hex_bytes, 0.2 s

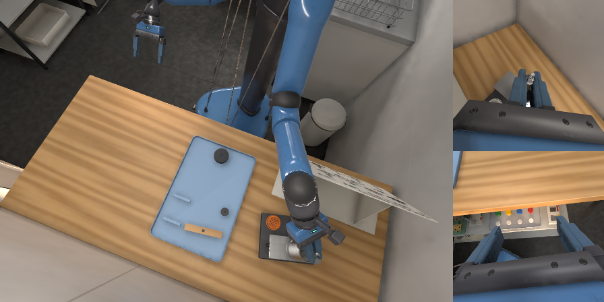R -276 797 675, -19 71 -68, -96 1 27, 94. L 275 666 -65, 33 64 -70, -90 0 -43, 13. Base. Camera 1761, 6 95 32, 100 -6 0

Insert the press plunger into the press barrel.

8008008008008008000007FD7F7803800800800BA6800800800
